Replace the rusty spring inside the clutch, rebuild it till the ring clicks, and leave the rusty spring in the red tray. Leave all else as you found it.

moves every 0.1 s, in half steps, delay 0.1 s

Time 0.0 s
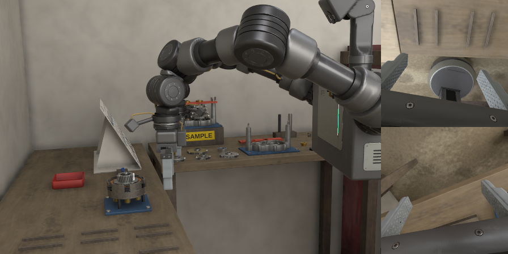C510 R488588632500600500501500400110e536502668 L485577507500600500499500600110e536494473

hold
B503500500
B511500498
B522500496
B534500495
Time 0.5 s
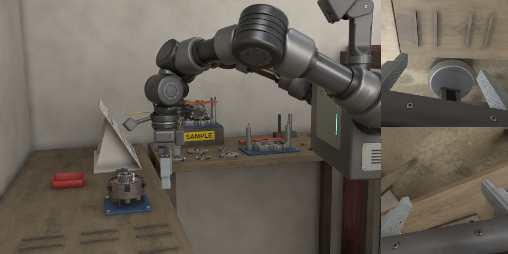C510 R486587633500600500501500400110e534502668 L483576507500600500499500600110e534494473

B544500494
B551500492
B558499491
B563499490
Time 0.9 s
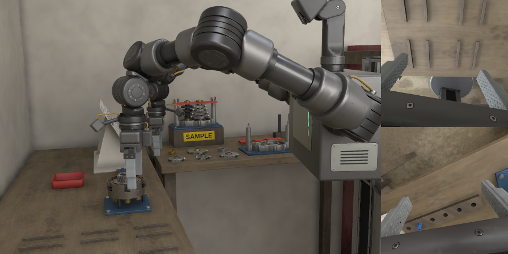C510 R466588635500600500499500400110e518502669 L461577510500600500501500600110e515494474

B565499491
B566500492
B564500492
B562499490
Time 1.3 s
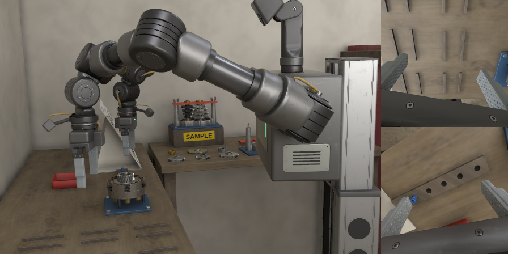C510 R439588640500600500496500400110e493502673 L431577515500600500503500600110e484494478

B557499490
B549500494
B539500496
B530500495
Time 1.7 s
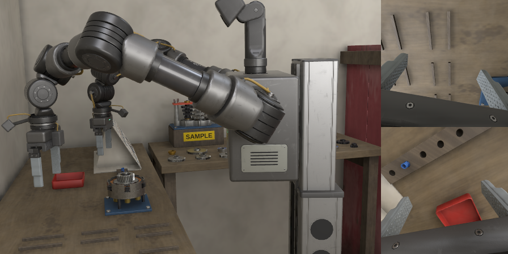C510 R417588645500600500494500400110e471502676 L406578520500600500506500600110e457494482

B519500496
B509500498
hold
hold
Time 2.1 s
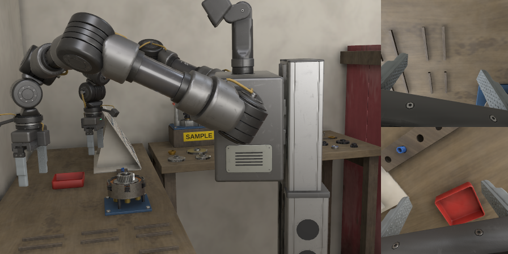C510 R411588647500600500493500400110e463502677 L399577521500600500507500600110e447494483

hold
hold
hold
hold
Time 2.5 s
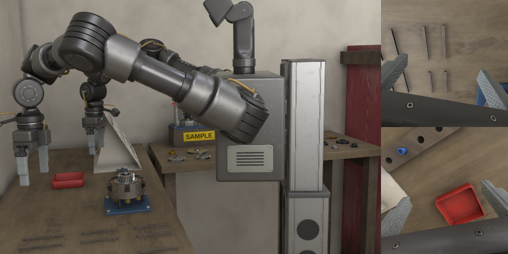C510 R412588646500600500493500400110e463502678 L399577521500600500507500600110e447494483

hold
hold
hold
hold
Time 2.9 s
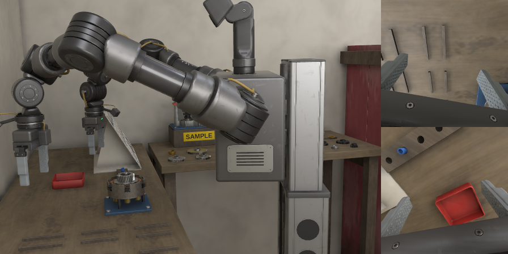C510 R412588646500600500493500400110e463502678 L399577521500600500507500600110e447494483

R501500498500496500460 L506500509500504500460
R502498497500488500460 L515502521500512500460
R505496494500478500460 L527504541500522500460
R509494491500470500464 L537504559500530500460
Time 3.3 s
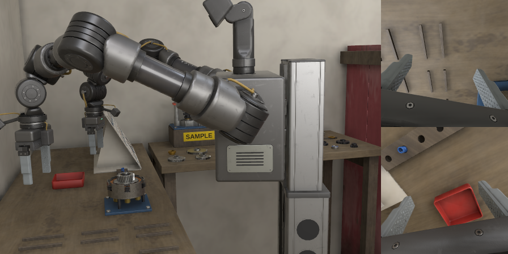C510 R412588646500600500498500400094e463502677 L401577524500600500512500599090e447494484

R510494490500464500500 L546506570500534500460
R511494488500462500500 L549506575500538500462
R509494487500460500500 L549508575500538500500e500490542
R509494487500460500500 L549508575500540500500e500488547
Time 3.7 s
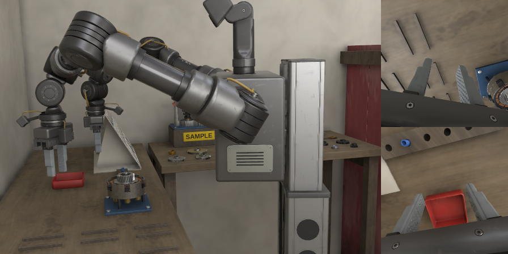C510 R414586644500600500523500403065e463500677 L410579538500600500536500593033e447493489

R509494487500460500500 L551508576500540500500
R511494488500460500500 L550506578501540498500
R511494488500460500500 L549508575501538498500
R509494487500460500500e505484494 L549506575500538500500
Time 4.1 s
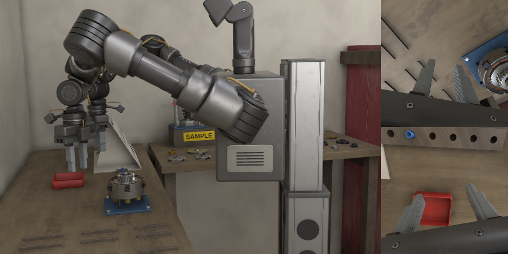C510 R416585641500600500550500413065e464498676 L420580554500600500561500580031e446492499

R509494487500462500500e504484491 L549508575500538500500
R509494487500462500500e503486492 L548506577500538500500
R509494487500460500500e504488495 L548508577501540498500
R509494487500460500500e504488495 L550506578501540498500
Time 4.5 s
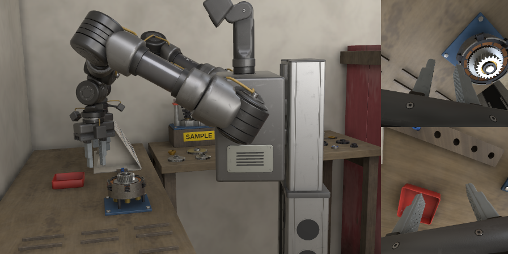C510 R418584639500600500572500430065e465495675 L430582569500600499580501560031e447491511

R511494488500460500500e505488494 L549508575500540500500
R509494487500462500500 L548506574502538501500
R509494487500460500500 L549506572502538501500
R509494487500460500500 L544506566500534500500e522498562
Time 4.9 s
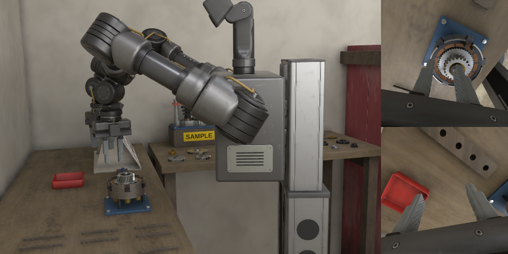C510 R420583636500600500588500453065e465493674 L440583585500600500593500536031e450491525

R509494487500462500500 L531506549500526500500e521496550
R509494487500462500500 L521504532500516500500
R509494487500460500500 L509502514
R509492487500460500500 L504500505501502498500
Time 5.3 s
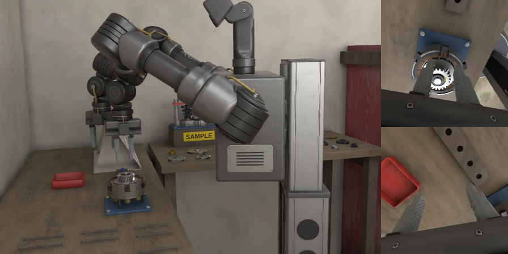C510 R422582634499600500598501479065e466491672 L446584594500600499598500520031e454491535

R509494487500462500500
R508496489501466498500
R506496492501474498500
R504496495500482500500
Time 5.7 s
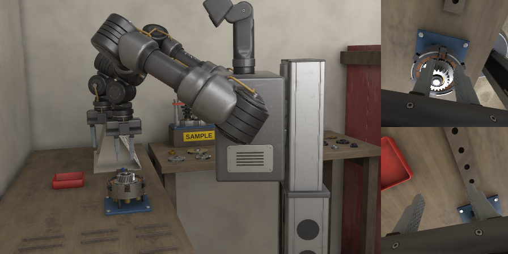C510 R423581631500600500600500505065e467489671 L446584594500600500598500520031e454491536

hold
hold
hold
L497510498
L495522496
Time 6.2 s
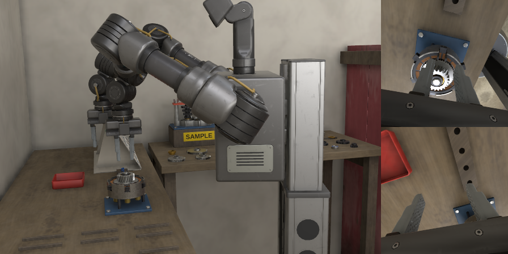C510 R424581631500600500599500510065e467489671 L446584594500600500598500520031e454491536

L495540496
L497552498
L500548500
L500534500
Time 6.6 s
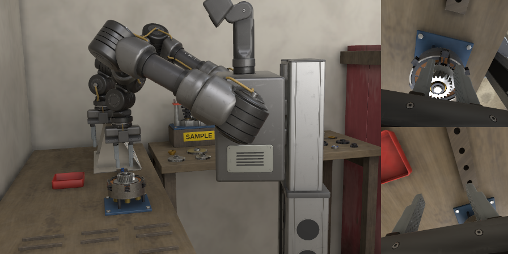C510 R424581631500600500599500510065e467489671 L445592594500600500598500520031e451496536

L500516500
hold
hold
L500500500499500502469
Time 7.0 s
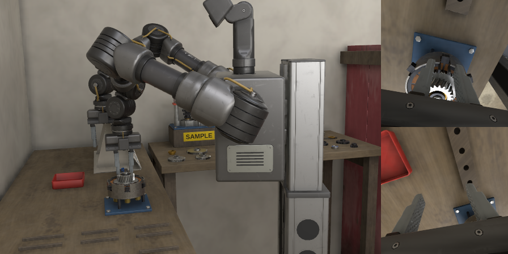C510 R424581631500600500600500510065e467489671 L445596594500600500598500520031e450499537

hold
hold
hold
hold
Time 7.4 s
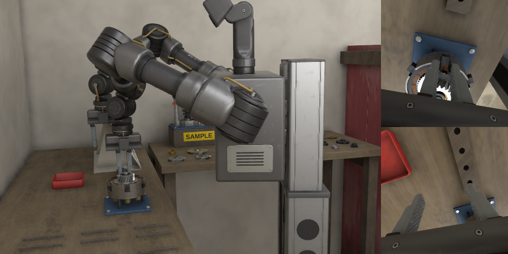C510 R424581631500600500600500510065e467489671 L445596594500600499598500520018e450499538

hold
L500496500
L500490500
L500484500
L501478498
L501476498
L500468500
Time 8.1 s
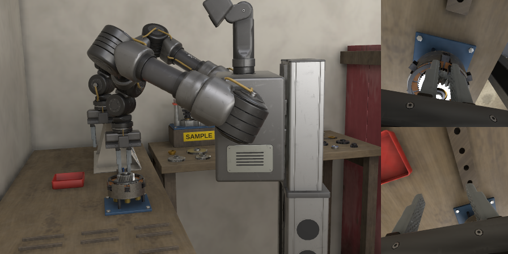C510 R424580631500600500600500510065e467489671 L445594594500600499598500520018e451497537

L494462498
L486460492e511470485
L466464478e505474476
R501500498 L441474465e496484468
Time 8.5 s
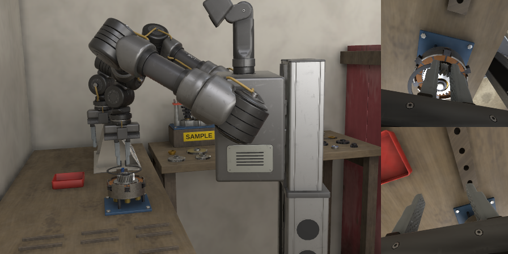C510 R424581631500600500600500510065e467489671 L444587593500600500598500520018e452493535

R503502492500498500500 L418488453e490496463
R507502483500494500500 L408502446e485506467
R517504466500488500500 L408514446500500500500e481516472
R528504444500480500500e492490470 L410526447e479526478
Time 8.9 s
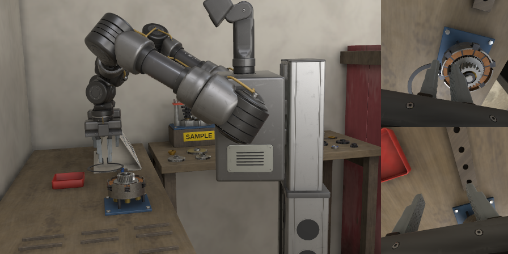C510 R424581630500600500599500512065e466489670 L429584585500600500598500520018e451491529

R536506422498472499500e487490456 L415542451e477536484
R542508412500468500500e485490449 L422556454
R545510407500466500500e480494442 L434570462
R545510407500466500500e481494437 L451580472
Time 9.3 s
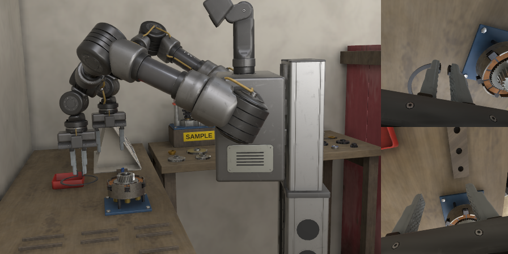C510 R431582615500600500596500529065e464487663 L412591575500600500598500520018e446498526

R545508407498466499500e482496433 L472574485e473566493
R547508408498466499500e484498429 L487556493
R544508411498468499500e487500429 L497532498
R541508416500470500500 L500512500
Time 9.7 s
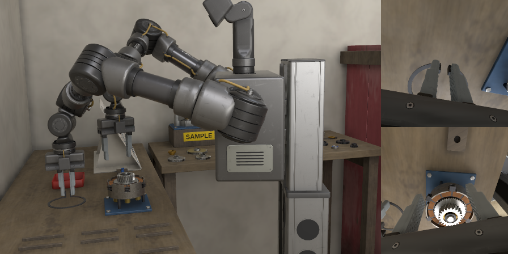C510 R440584597500600500586500551065e461486649 L404606571500600500598500520018e441510525

R534506433500476500500
R524506453500482500500
R513502475498490499500
R505502489
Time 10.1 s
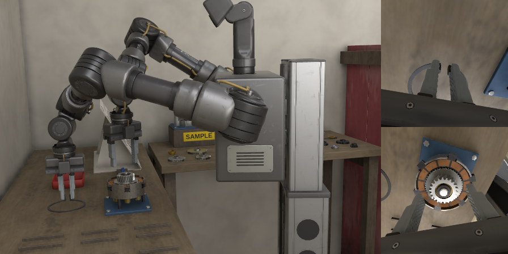C510 R447586583500600500576500565065e459486637 L404607570500600500598500520018e441512525

R501500498
hold
hold
R500508500 L500508500502500501500
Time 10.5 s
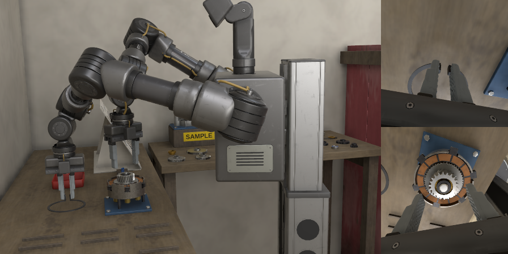C510 R448586581500600500575500566065e459486636 L404607571500600500598500520018e441512525

R498520499 L500520500
R498538499 L500534500
R498548499 L500540500500502500500
R500544500 L500536500
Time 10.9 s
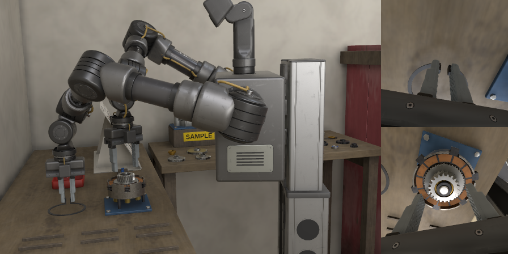C510 R447590581500600500575500566065e457489635 L404611571499600500598501520018e440514525

R500532500 L500524500
L501512498
R503504500
hold
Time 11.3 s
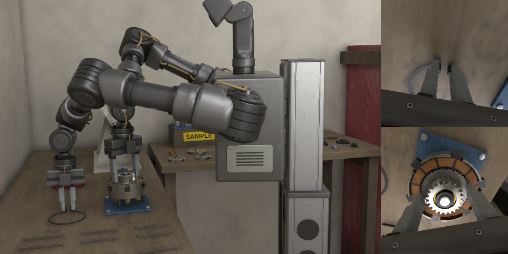C510 R447596581500600500575500566065e454494634 L404616571499600500598501519018e439518525

R500500500502500501460 L500502500500500500513
R500500500502500501460
R500500500500500500460e504494495
R500500500500500500460
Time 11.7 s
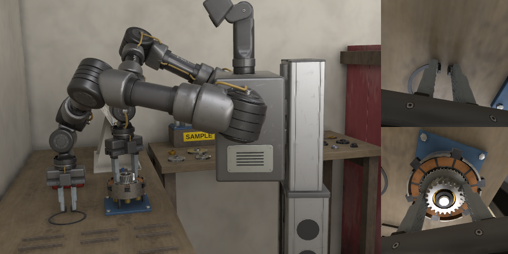C510 R448596581500600500575500566051e454494633 L404616570499600501598500519030e439518525

R500498500500500500490
R500494500500500500490
R500486500500500500490
R500470500
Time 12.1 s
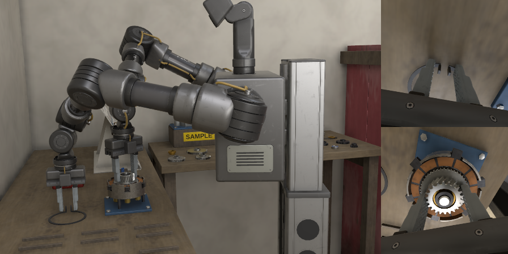C510 R448596581500600500575500566051e455493633 L404617570499600501598501519031e439518525

R500454500
R501442498
R502432501
R500440503
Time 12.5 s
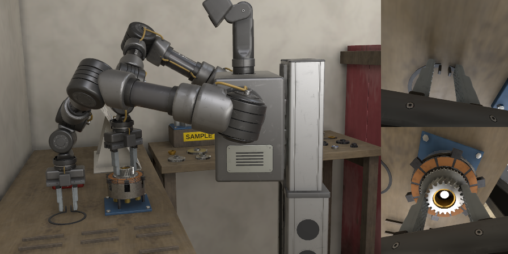C510 R447590581500600500575500566051e457489634 L404617570499600501598500519031e439518525

R500454510 L502498501
R502466524 L502488501
R502472541e518480540 L503474500500500500509
R498478560e518486557 L504456498
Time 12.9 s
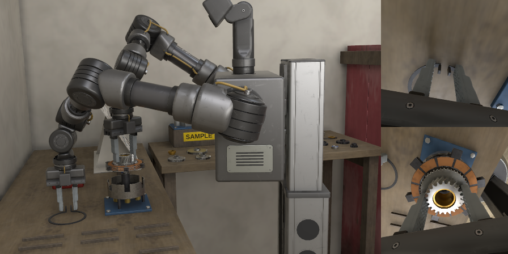C510 R447581583500600500575500566051e461483638 L404616571499600501598500519031e439518525

R491484575e516492566 L512442497
R480494582e515500568 L531430491
R469502577e511506560 L552426486
R459510567e505514548 L571428484
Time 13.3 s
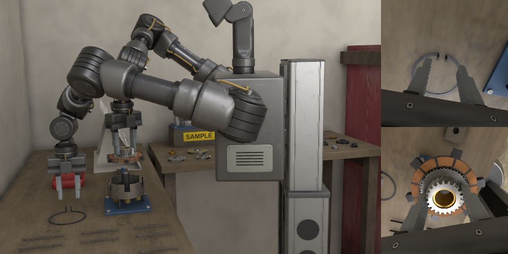C510 R445579597500600500575500566051e464482651 L407605570499600500598501519040e441509522

R449514557e497518535 L584436489
R437522546e488524516 L592446499
R427530536e480530503 L595452512
R419538520e472538485 L595460526500498497500
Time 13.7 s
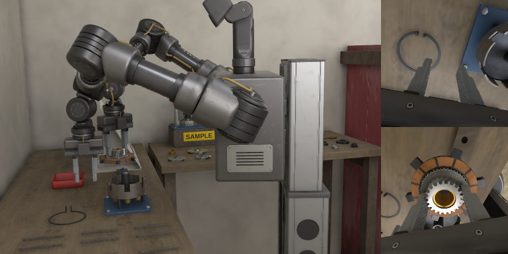C510 R435583609500600500575500566051e463486659 L422592568499600501598501519040e444497514

R415544508e464544471 L594466538
R422546495 L585478546
R434544489e462558470 L573486550
R454540489e469554478 L551498542
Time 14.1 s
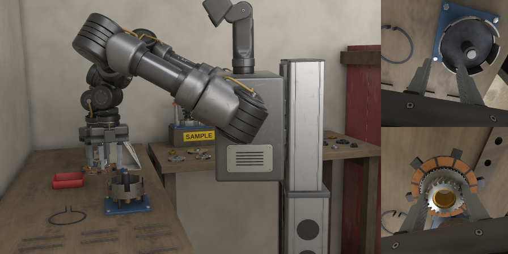C510 R418593612500600500575499566051e456495654 L440585575499600501598501520040e447492517

R473534490e478540482 L531506529
R486524492e488522486 L515506513
R495514494e493512493 L508502503
Re498504496 L503498500500500500500
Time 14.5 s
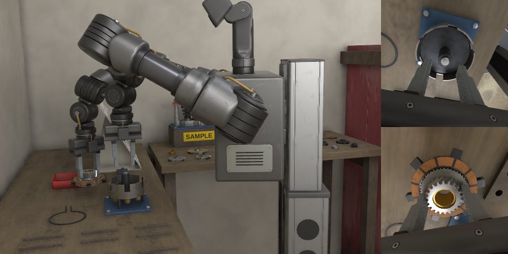C510 R411602611500600500575500566051e451505651 L447586581500600500598500520040e449492523

R502494497
hold
hold
hold
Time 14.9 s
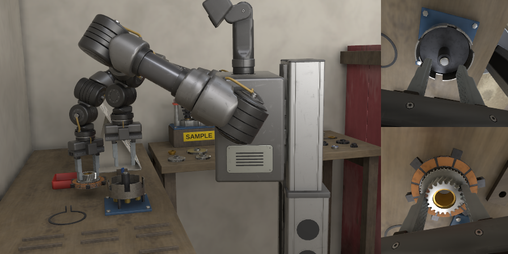C510 R411603611500600500575500566051e451506650 L447586582500600500598500520040e449492523

hold
hold
R504492498 L504498498
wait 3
R503494500 L503510500
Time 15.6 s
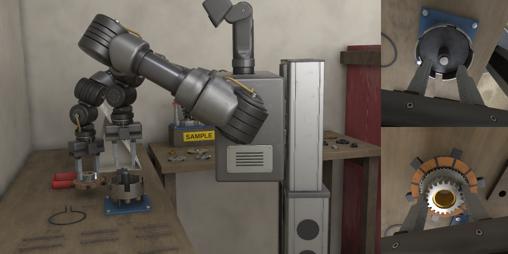C510 R411603610500600500575500566051e451505650 L448586581500600500598500520040e449492523

R503500500 L504524498
R501512498 L504542498
R501522498 L501552498
R501524498 L501548498
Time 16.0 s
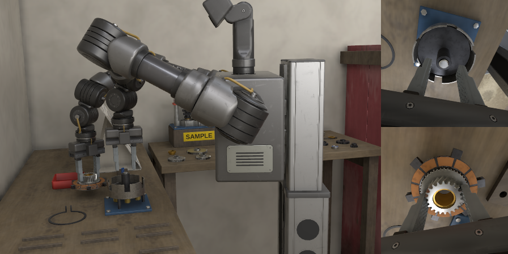C510 R411605610500600500575500566051e450507650 L448590581500600500598500520040e447495524

R503524500 L501536498
R503514500 L503518500
R503506500
hold
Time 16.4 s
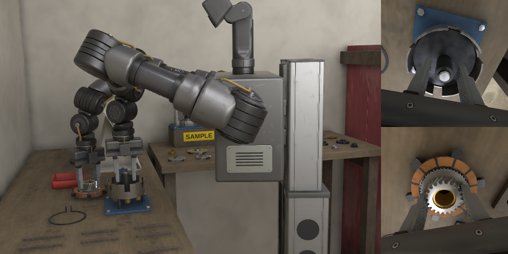C510 R411611610500600500575500566051e449511650 L448598581500600500598500520040e445501525

R501502498500500500515 L503498500500500500460
R501500498e501494496
hold
hold
